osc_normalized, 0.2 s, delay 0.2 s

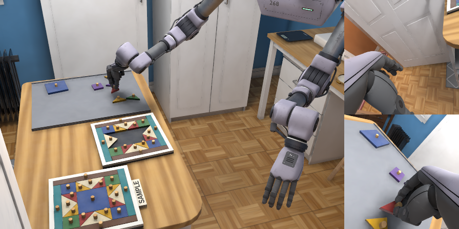R 338 -652 74, 0 0 -100, -36 -93 0, 5, tips 15 36 124, 21 58 125, 5 55 125, -11 40 63, -27 38 56. L 594 186 104, 0 0 -100, -100 0 0, 96, tips 15 12 123, 26 -105 124, 5 -106 125, -16 -106 122, -40 -102 103. Base. Camera 1418 331 894, -70 -44 -56, -54 84 1

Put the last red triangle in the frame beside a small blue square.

[0.175, 0.141, 0.007, 0.000, 0.000, 0.214, 1.00, 0.000, 0.000, 0.000, 0.000, 0.000, 0.000, 0.000, 0.000, 0.000, 0.000, 0.000, 0.000, 0.000, 0.000, 0.000, 0.000, 0.000, 0.000, 0.000, 0.000, 0.000, -1.00, 0.000, 0.000, 0.000, 0.000, 0.000, 0.000, 0.000, 0.000, 0.000, 0.000, 0.000, 0.000, 0.000, 0.000, 0.000, 0.000, 0.000, 0.000]
